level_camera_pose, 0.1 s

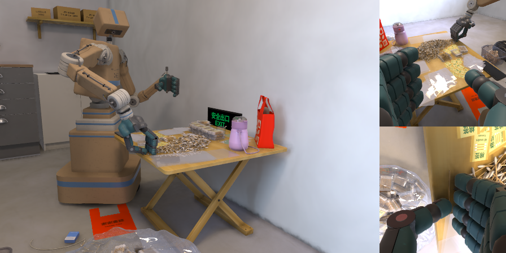R -207 378 1277, 36 92 18, 82 -40 42, 2, tips 0 1 172, 43 29 183, 14 29 183, -14 29 183, -43 29 183. L -150 142 1984, 10 24 -96, -99 0 -11, 75, tips 0 52 180, 43 -49 184, 14 -49 184, -14 -49 184, -43 -49 184. Camera 883, 0 20 98, 100 -1 0
R448595569536592518582460542002t500500500i500500500m500500500r500500500l500500500 L462535746510524404401500489075t500500500i500500500m500500500r500500500l500500500

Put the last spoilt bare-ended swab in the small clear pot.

R448594570536592518582460542002t500501500 Li500500499
